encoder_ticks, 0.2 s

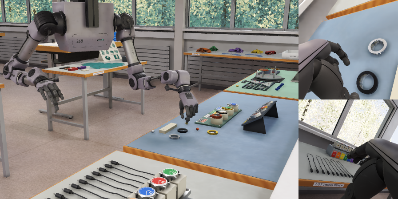R joints -42 22 135 -25 -22 55, 363 -300 190, 61 13 -78, 79 -16 59, 96, tips 15 -12 123, 26 105 124, 5 106 125, -16 106 122, -40 102 103. L joints 12 7 96 17 -73 -15, 545 279 57, 0 0 -100, -96 28 0, 37, tips 15 -11 114, 24 -81 115, 5 -43 74, -11 -40 66, -27 -38 59. Torso joints 547. Base. Camera 1738 -786 563, -79 56 -24, 58 82 1
1570,2299,3584,1768,1797,2671,96,15,-12,123,26,105,124,5,106,125,-16,106,122,-40,102,103,2188,2122,3146,2236,1218,1876,37,15,-11,114,24,-81,115,5,-43,74,-11,-40,66,-27,-38,59,547,0,0,2048

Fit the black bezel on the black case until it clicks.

1570,2300,3584,1767,1797,2672,96,15,-12,123,26,105,124,5,106,125,-16,106,122,-40,102,103,2180,2108,3117,2226,1253,1864,37,15,-11,114,24,-81,115,5,-43,74,-11,-40,65,-28,-38,59,547,0,0,2048
